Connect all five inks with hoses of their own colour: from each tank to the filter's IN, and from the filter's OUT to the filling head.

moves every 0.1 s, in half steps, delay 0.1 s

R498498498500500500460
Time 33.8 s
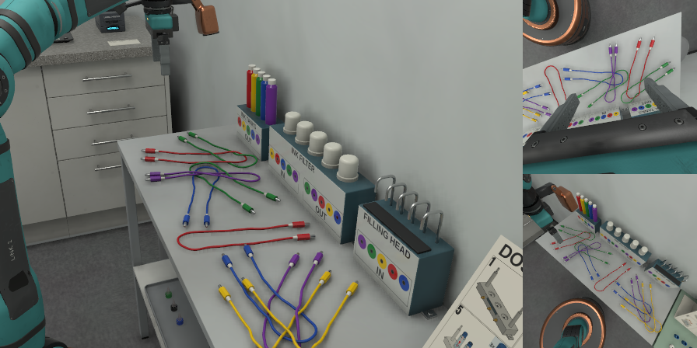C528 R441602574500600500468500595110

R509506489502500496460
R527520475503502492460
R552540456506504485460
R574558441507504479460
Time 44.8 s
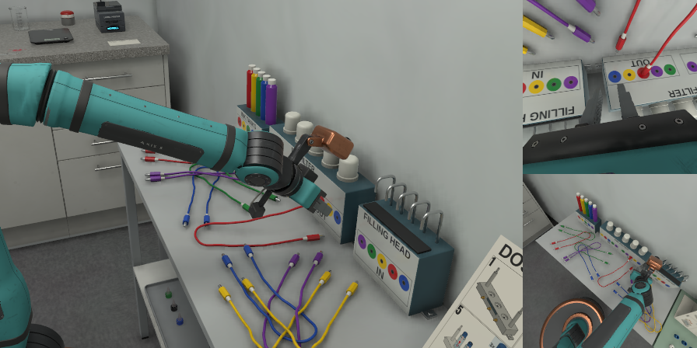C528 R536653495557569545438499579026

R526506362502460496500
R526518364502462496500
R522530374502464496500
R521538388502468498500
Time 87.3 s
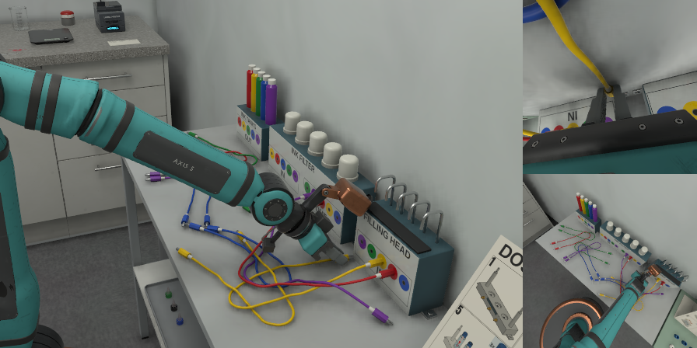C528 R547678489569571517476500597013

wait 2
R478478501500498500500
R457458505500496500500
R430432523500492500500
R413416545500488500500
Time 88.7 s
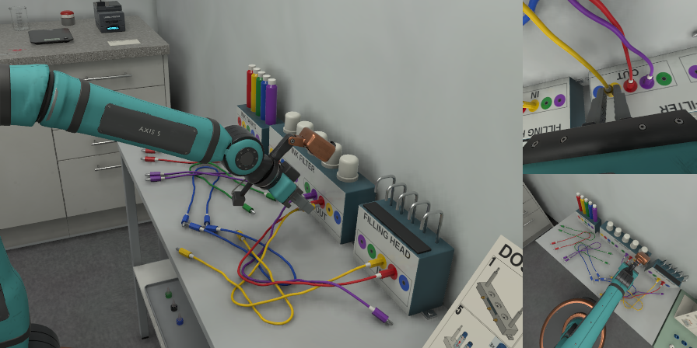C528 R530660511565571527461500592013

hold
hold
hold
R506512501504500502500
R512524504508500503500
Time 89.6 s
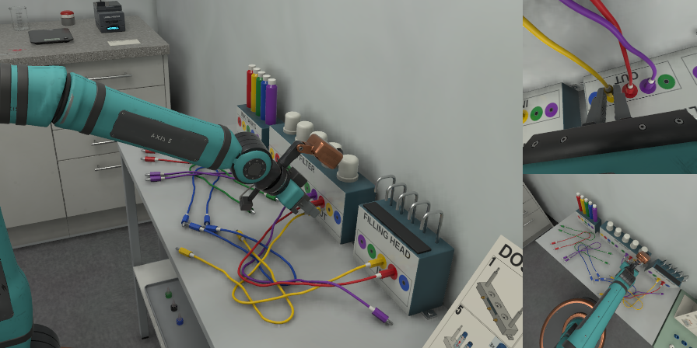C528 R534665513563571531460495592013

R523498509510500503500
R525498511
R525498511502500498500
R527500512499500494500
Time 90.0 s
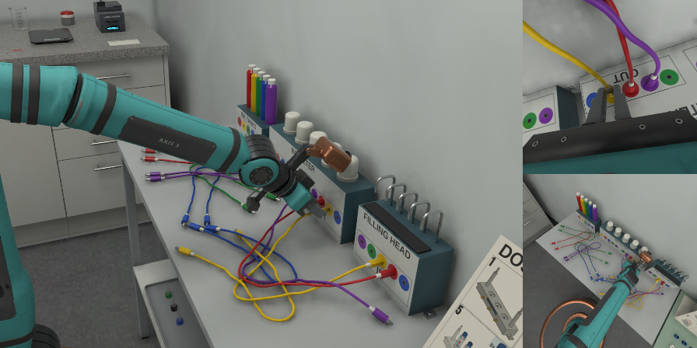C528 R537665515561571535461489591013

R525500511495500491500
R525502511493502489500
R525502511491502489500
R525502511491500489500
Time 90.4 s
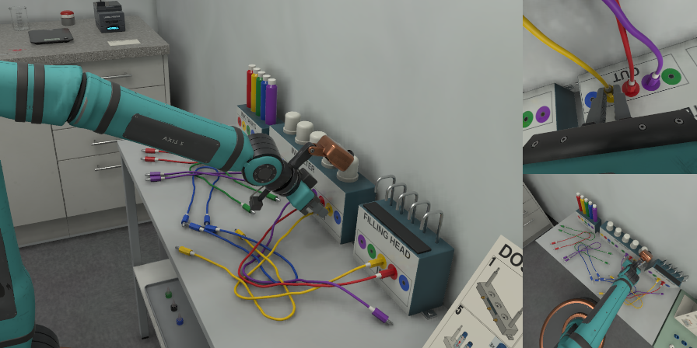C528 R538665515562571534460492591013

R519500509491500491500
R521500509491500491500
hold
hold
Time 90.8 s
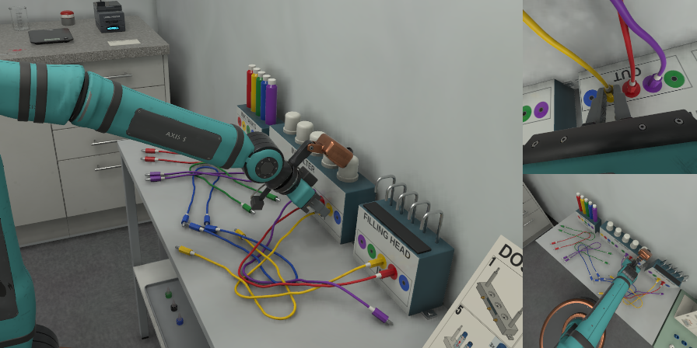C528 R539665516564571530460498592013

hold
hold
hold
R510500503501500496500
R500498500500500498500
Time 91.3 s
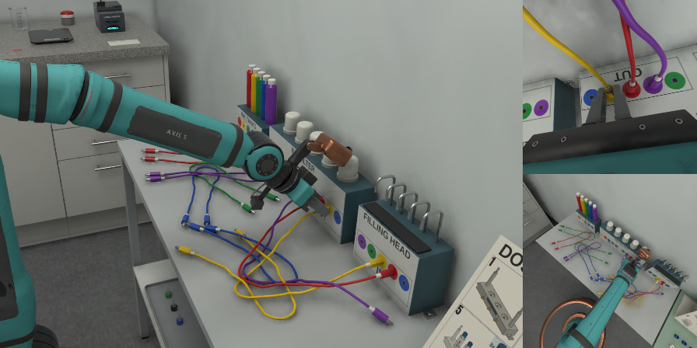C528 R539665516564571528460500592013

R496498499
hold
R498498500500502500500
R498498500
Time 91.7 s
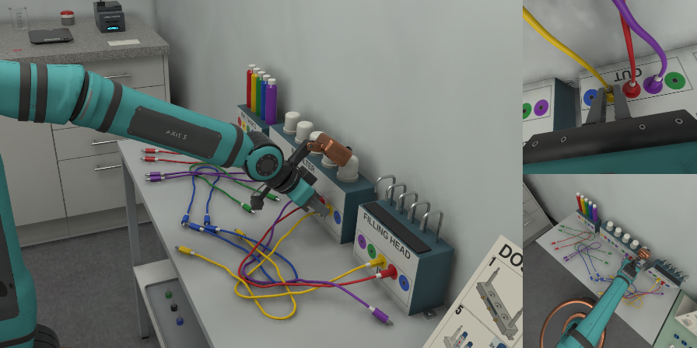C528 R539665516565571528460500592013

hold
hold
hold
R498498500500500500513
hold
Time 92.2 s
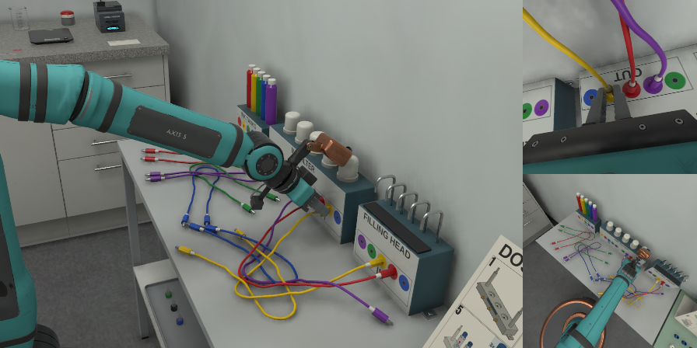C528 R539665516565571528460500592013

hold
hold
R497492496
R489460476500504500500
R482428453502508498500
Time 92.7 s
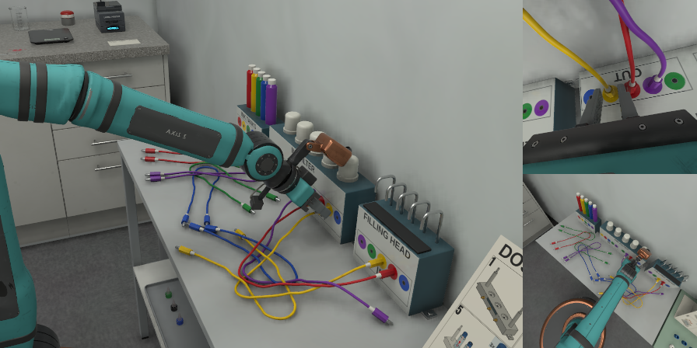C528 R539665516565571528460500592026

R484418417504518499500
R495432386504526499506
R507458364506532499500
R517478353506534499500
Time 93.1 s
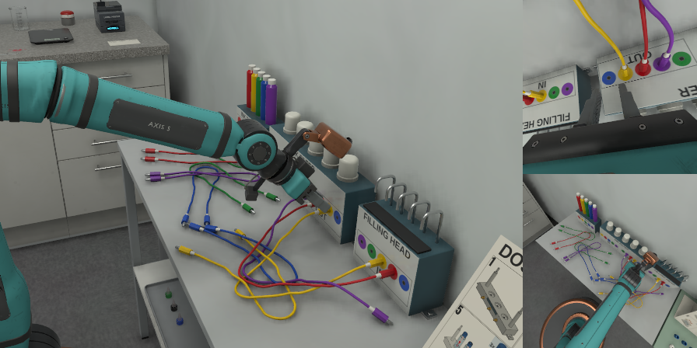C528 R537654503567570523469498595032

R520488347506536499500
R522496346506538499500
R522498346504538497500
R522504346504538497500
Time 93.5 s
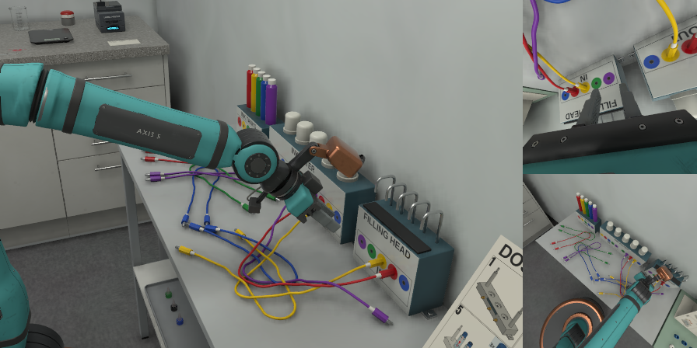C528 R541652481571569513487494599032

R522514346504538497500
R519526349504536497500
R517538365504534497500
R515544385502528496500
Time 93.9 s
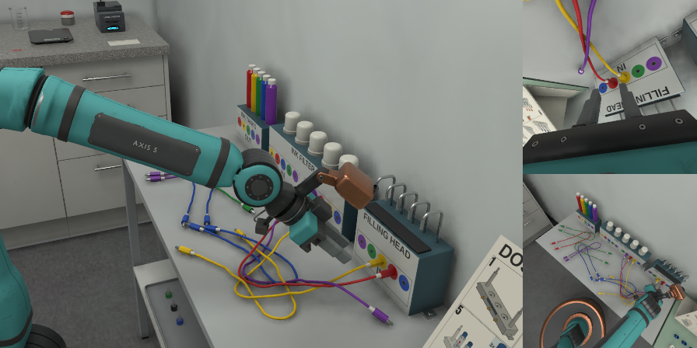C528 R544655458574568502506491599032

R512544411502522498500
R508538435500516498500
R503524458
R501510478500506498500
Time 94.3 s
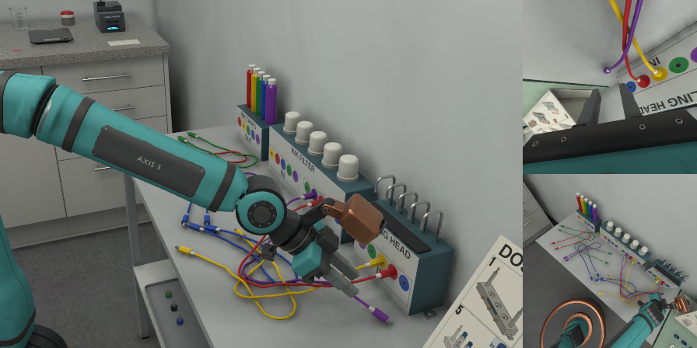C528 R546661444574567494517490598032

hold
hold
hold
R512508502500496500500
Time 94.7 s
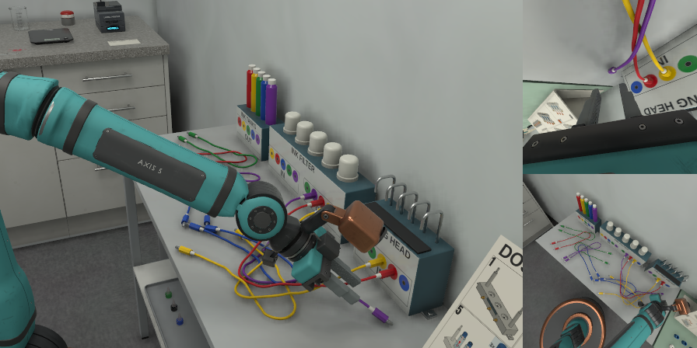C528 R546662442574566493519489598032

R528520504500492500500
R552538505500486500500
R566550504500480500500
R560552504500482500500
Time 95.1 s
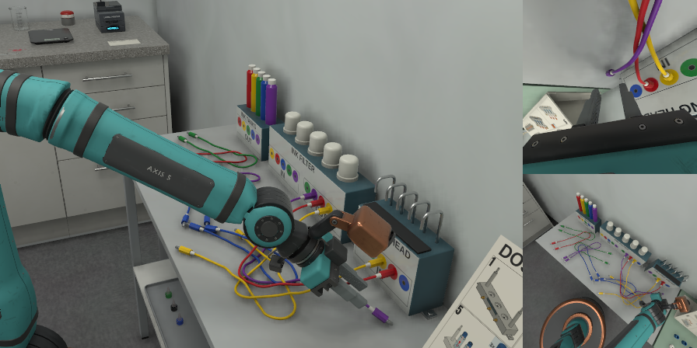C528 R551666443574567496514489598032

R544548502500486500500
R524538501
R512530502
R506524503
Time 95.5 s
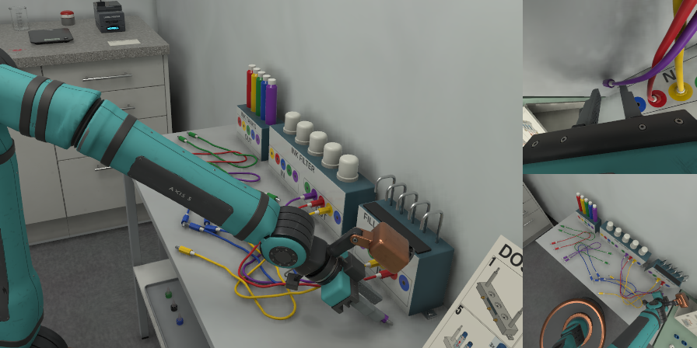C528 R558673443574567502507489599032

R502516502
R500508502
hold
hold
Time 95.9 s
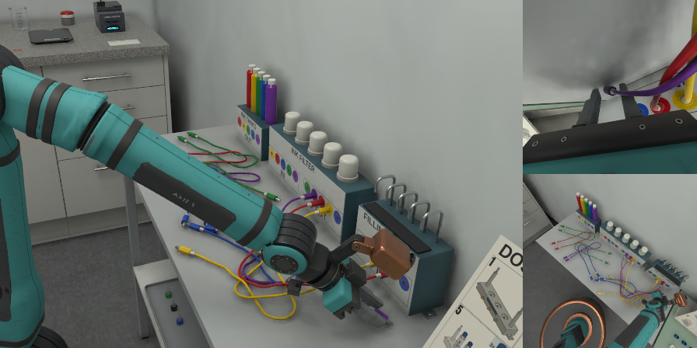C528 R559676443574567502507489599032

hold
R498498500500498500468
hold
hold
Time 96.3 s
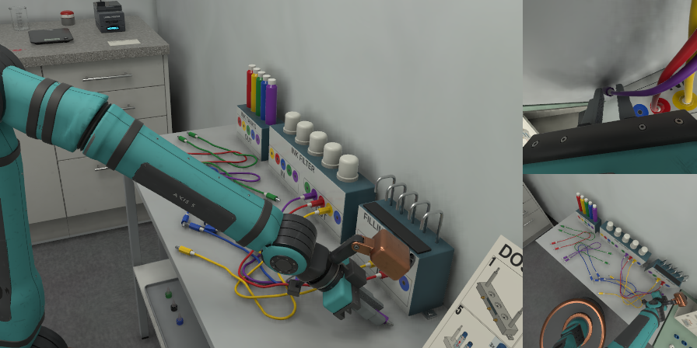C528 R559676443574567502507489599014

hold
hold
hold
R490500499496504501509
R482500498494508503500
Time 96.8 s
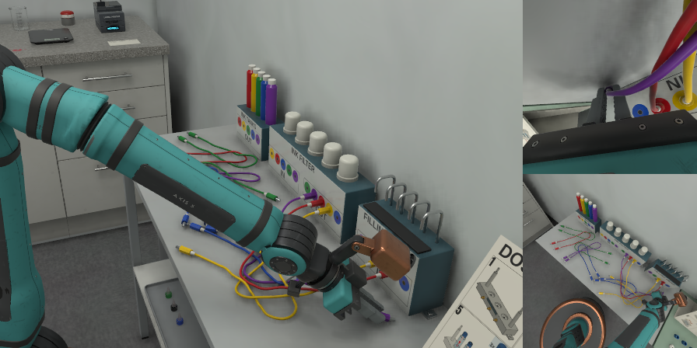C528 R559677443574567503506489599013

R476500497491512507500
R472502494491514509500
R467502490489518511500
R465502489487520510500
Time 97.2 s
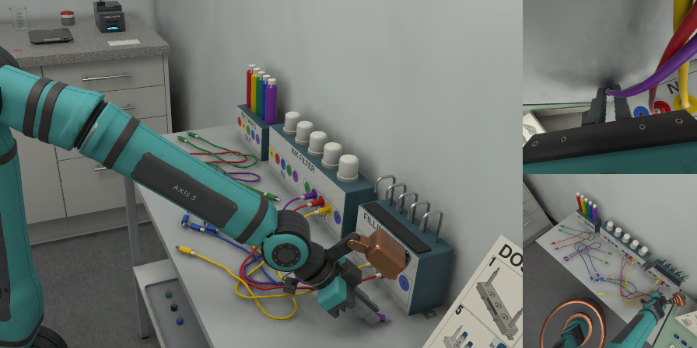C528 R556677443572569497511493599014

R473502490489516509500
hold
hold
hold
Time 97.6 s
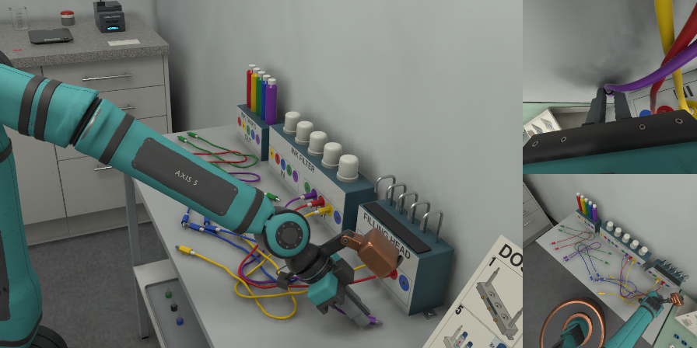C528 R552678441568572487520499598014

R498500500
hold
hold
R498500500500500500490
hold
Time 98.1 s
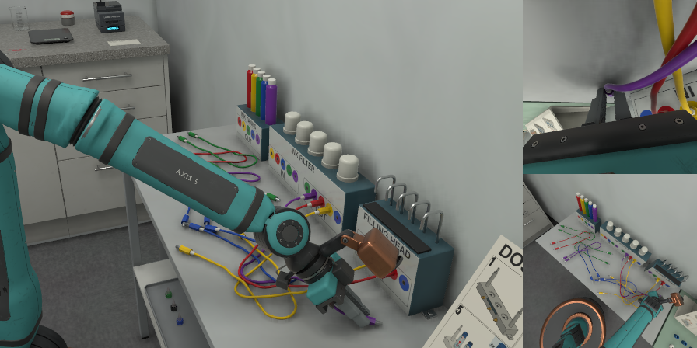C528 R552678441568572486520500598014

hold
hold
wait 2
R486456502500496500500
R473414509500492500500
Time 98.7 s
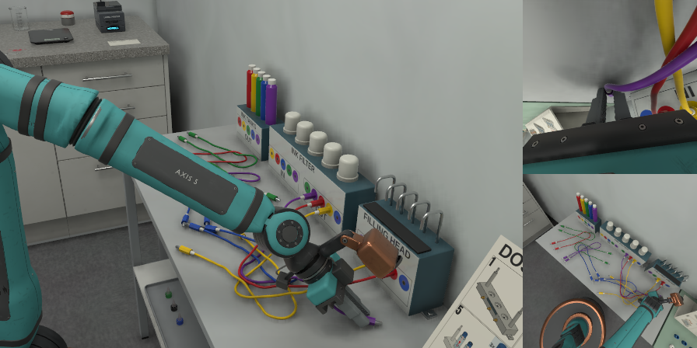C528 R552678441568572486520500598013

R462374527500484498500
R459364549501474496500
R460376574501464496500
R462396592501456494500
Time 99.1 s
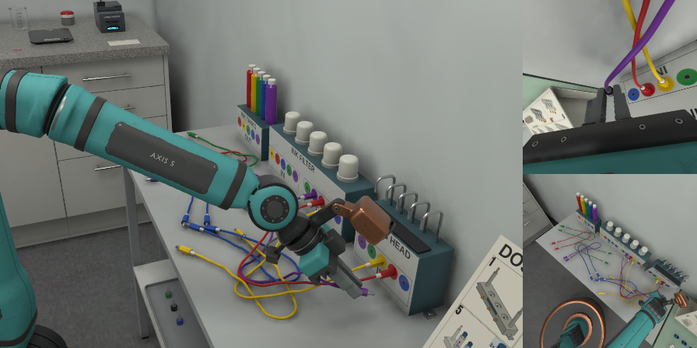C528 R547661445570571492512500599013

R463430602501450494500
R462462608501448492500
R465498612501446492500
R471526613503448492500
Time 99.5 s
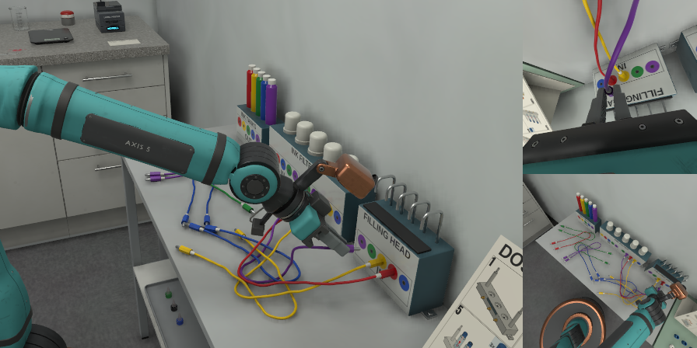C528 R541650461572569509487501599013

R493546604503456494500
R517554589502466496500
R534548567502478498500
R537540545
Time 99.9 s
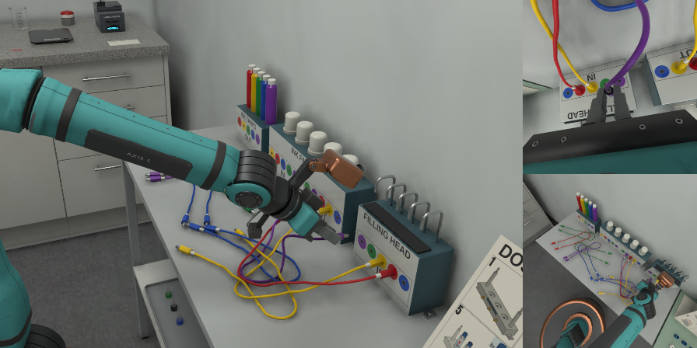C528 R541656476570567526465501593013

R525524525
R513510512
R503502504500498498500
hold
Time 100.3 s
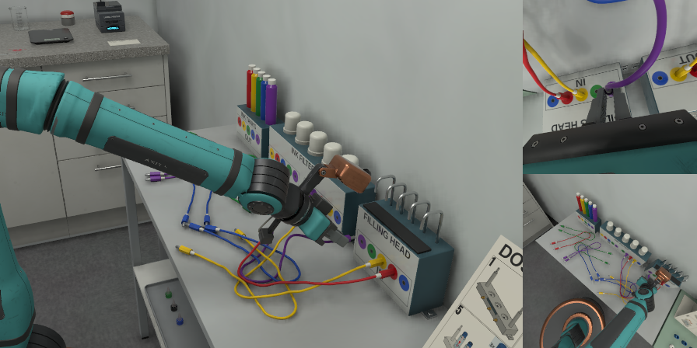C528 R545661481569567529461500592013

hold
hold
hold
R506512503506500499500
R511524506510500497500
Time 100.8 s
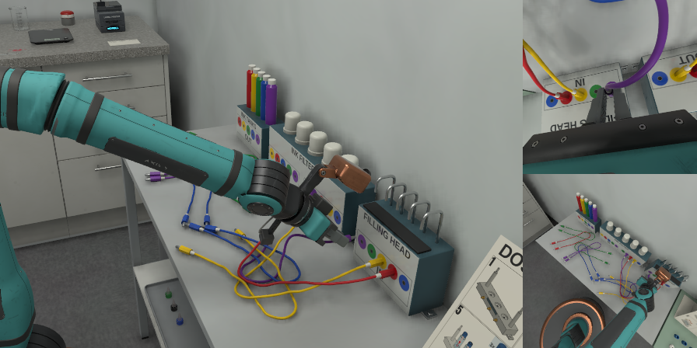C528 R545661481569566529461500592013

R517528506514500500500
R519522509514500502500
R519510509514500504500
R521504511514500504500
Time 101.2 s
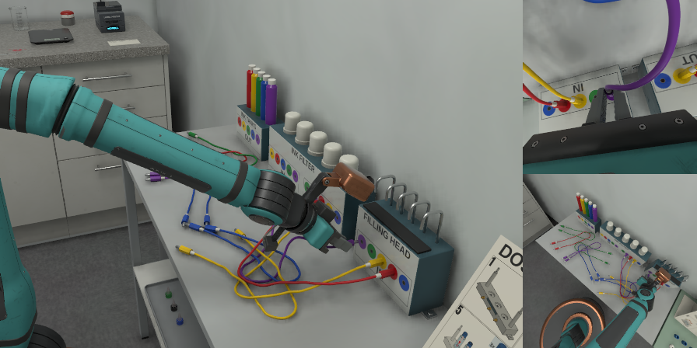C528 R547664482569564533461495592013

R521500511
R523498511
R525498511502500498500
R528500514499500496500
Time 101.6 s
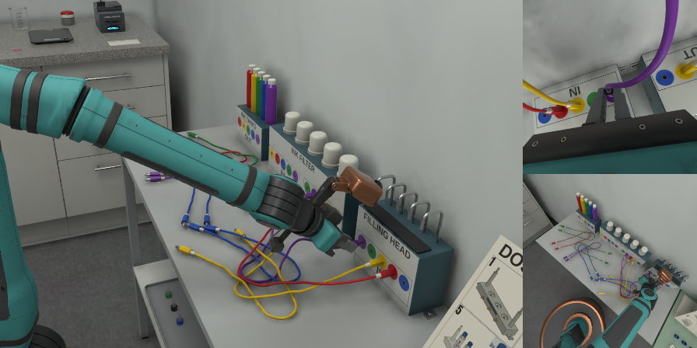C528 R550665483568564537461489591013

R528500514495500491500
R529500512491502489500
R528500514489502489500
R529500512489502489500
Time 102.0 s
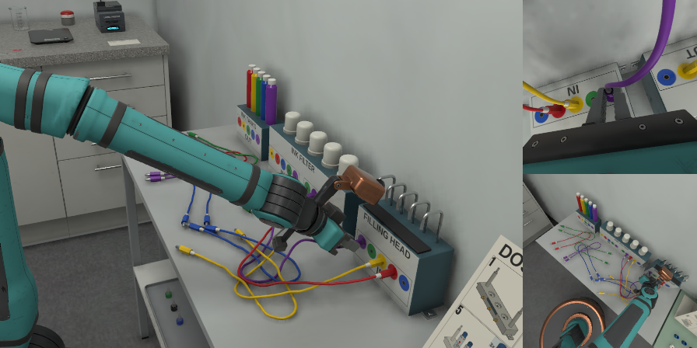C528 R551665483568564536460491591013

R527500512491502491500
R523500509493500491500
R523500509495500491500
hold
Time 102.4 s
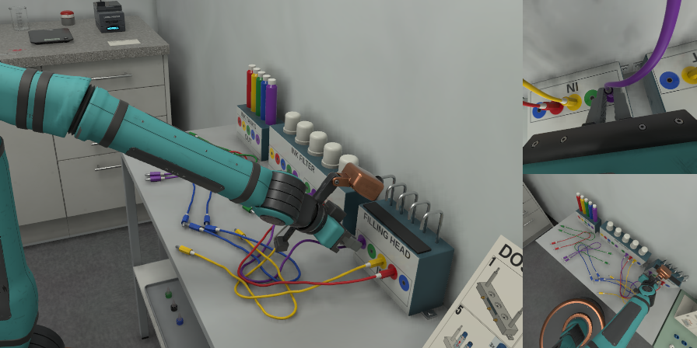C528 R552665484570564532460498592013

hold
hold
hold
R509498505498502498500
R500496500498502500500
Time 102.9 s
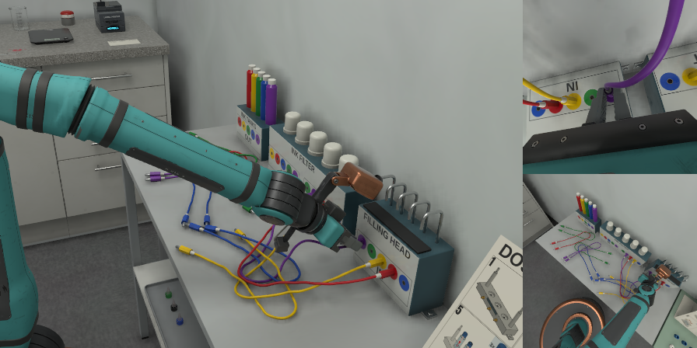C528 R553665484571563532460499592013

R498496500
hold
R498496500
hold
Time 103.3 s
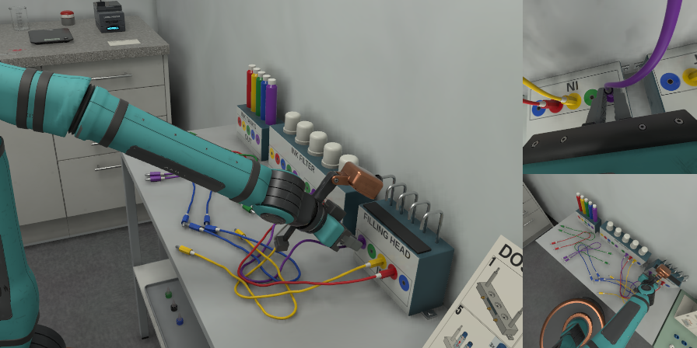C528 R553665484570564531460500592013

R498496500500500500500
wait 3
R498496500500500500510
R498496498500500500507
hold
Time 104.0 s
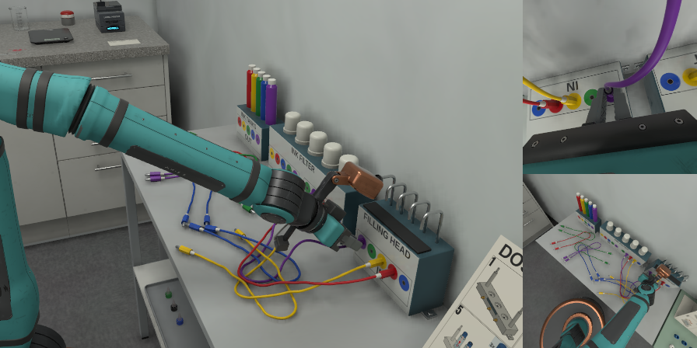C528 R553665484570564531460500592013

R498498500
hold
R494498499500500502500
R492498497498500504500
R492496497
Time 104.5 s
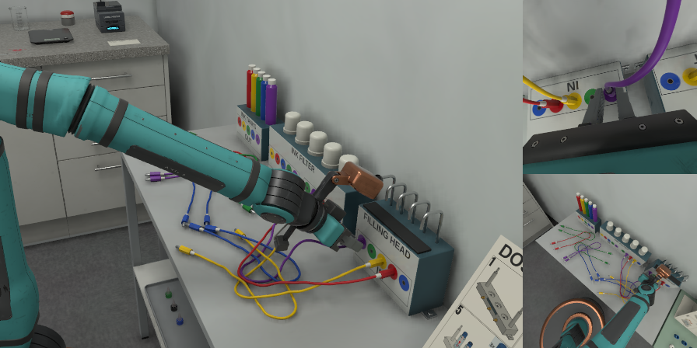C528 R552665484570564531460500592020

hold
hold
hold
hold
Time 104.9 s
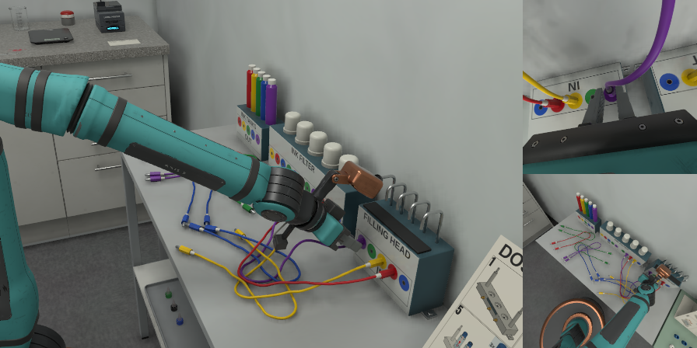C528 R552665484569566530460500592020

R498498500500500500480
hold
hold
hold
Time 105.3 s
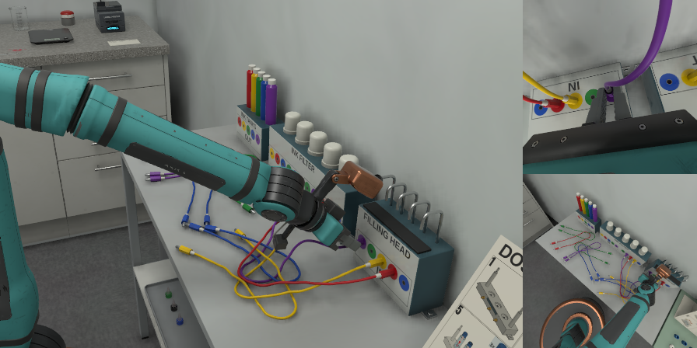C528 R552665484569566530460500592013

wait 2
R504500502504500501500
R509500505510500501500
R515500508514500502500
R519500510516500502500
R519500510516500502500
